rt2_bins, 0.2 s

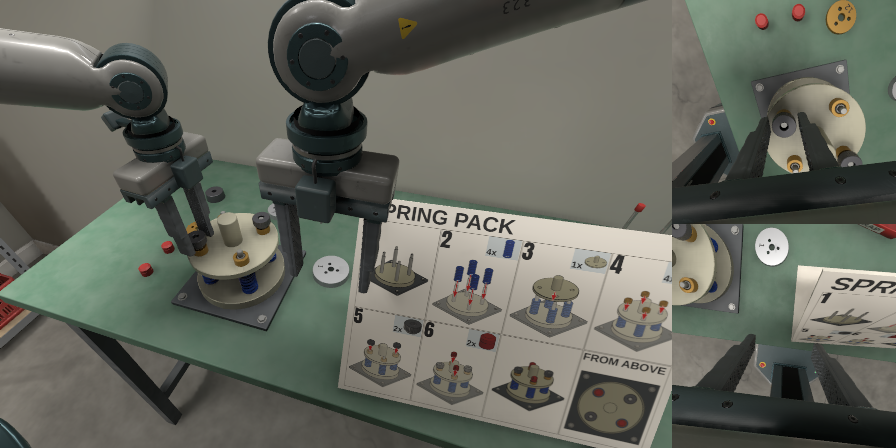R 386 113 207, 0 0 -100, 0 -100 0, 80. L 444 373 139, 0 0 -100, 100 -7 0, 40. Base. Head 17 41. Camera 135 27 523, 72 22 -66, 29 -96 0

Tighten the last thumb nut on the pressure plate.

0 128 128 128 128 128 128 96 128 128 128 128 128 134 176 128 128 128 128 128
